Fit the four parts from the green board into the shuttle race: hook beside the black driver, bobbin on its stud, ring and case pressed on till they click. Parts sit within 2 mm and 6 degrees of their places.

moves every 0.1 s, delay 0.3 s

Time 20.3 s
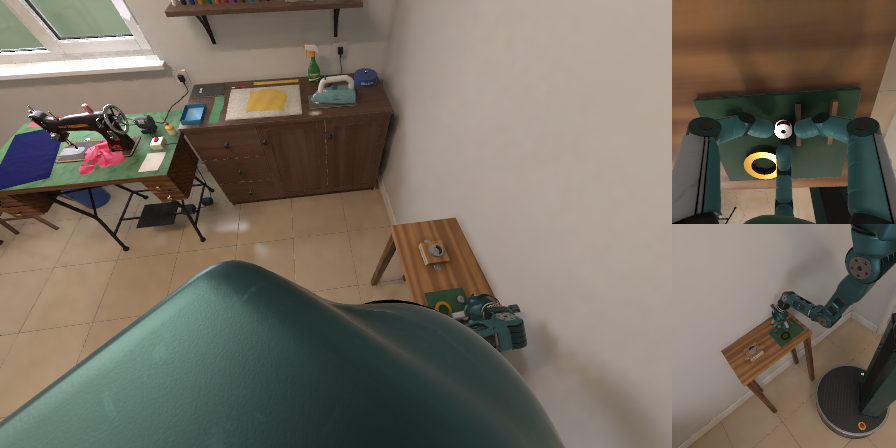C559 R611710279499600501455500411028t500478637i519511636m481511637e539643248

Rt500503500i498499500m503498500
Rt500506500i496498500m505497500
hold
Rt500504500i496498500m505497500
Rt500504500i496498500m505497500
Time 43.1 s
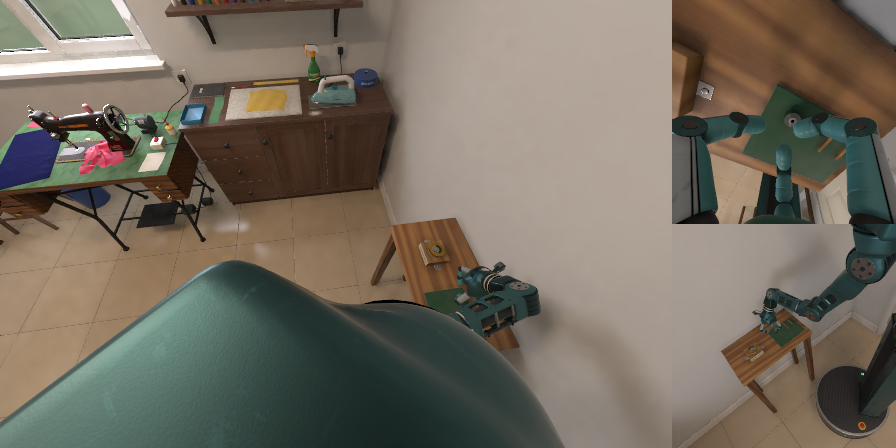C559 R611701296500600501513501401026t500472637i516509637m484509637e551635256

Rt500507500
Rt500506500
Rt500506500
Rt500505500
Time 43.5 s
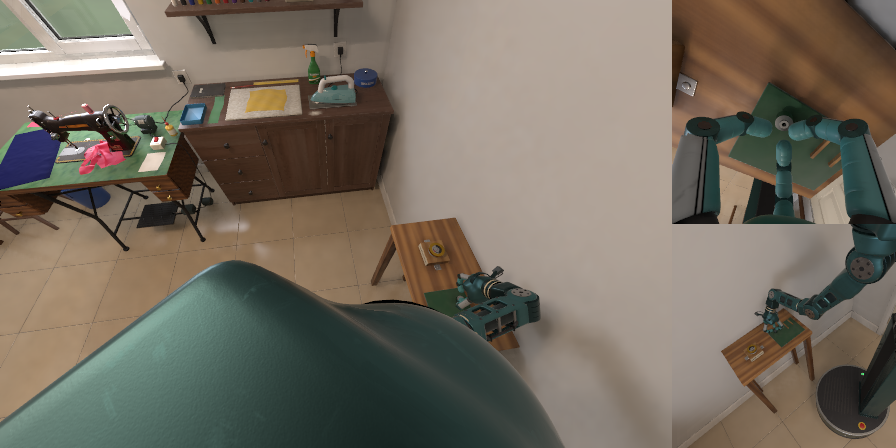C559 R611704294500600500516500401017t500478637i513507637m487507637e552635256

Rt500502499i497498498m503498498
Rt500502500i500500499m500500499
Rm499500500
R500504500i501501501
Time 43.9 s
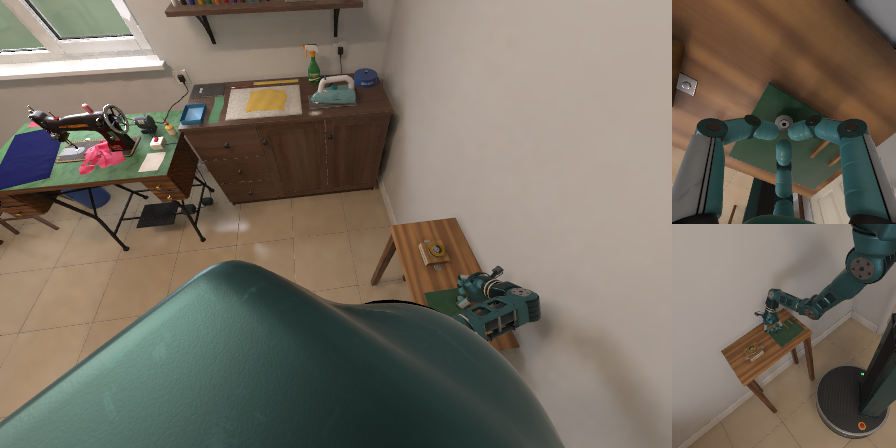C559 R611703294500600500516500401011t500485636i511507636m489506636e552635256

R500511499
R501514499
R501513499
R500509500
R499505500
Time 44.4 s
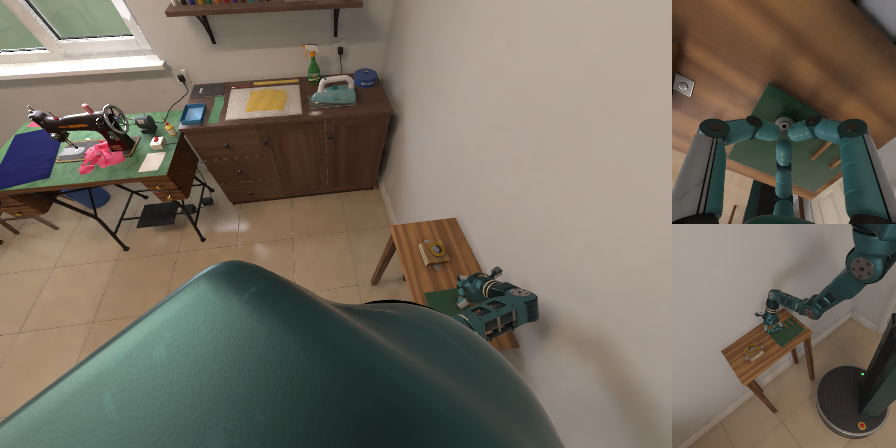C559 R611706294500600500516500401012t500486637i512507636m488507636e553634256

hold
hold
Rt500502500i498499500m502499500
Rt500505500i496498500m504498500
